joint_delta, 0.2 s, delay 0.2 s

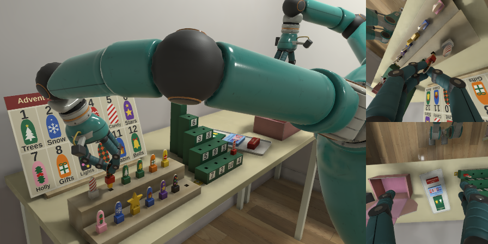R joints 146 82 -84 118 124 -98 -22, 393 -197 296, 0 0 -100, 0 100 0, 126, tips 0 -75 146, 12 74 147, -12 74 147. L joints 129 101 -118 76 -44 80 34, 479 482 131, 0 -42 -91, 72 63 -29, 0, tips 0 6 145, 12 -8 146, -12 -4 146. Torso joints 381. Base. Camera -59 794 449, 66 -68 -32, -71 -70 4

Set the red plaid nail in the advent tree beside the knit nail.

L562524556562456558610500t500496498i500504498m500501499 B500500500
